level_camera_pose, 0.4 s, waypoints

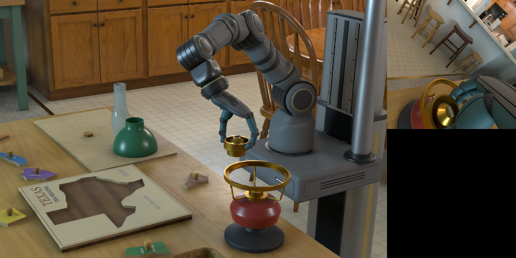R 102 504 1317, 0 100 1, 87 1 -49, 51, tips 13 5 105, 18 69 105, 3 68 105. Base. Camera 720, 0 34 94, 100 -1 0
R525626579500600501587501451051t500500500i500500500m500500500 B500500500

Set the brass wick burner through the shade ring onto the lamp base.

R536637565499600500599501487036t501519498i499488498m500493499
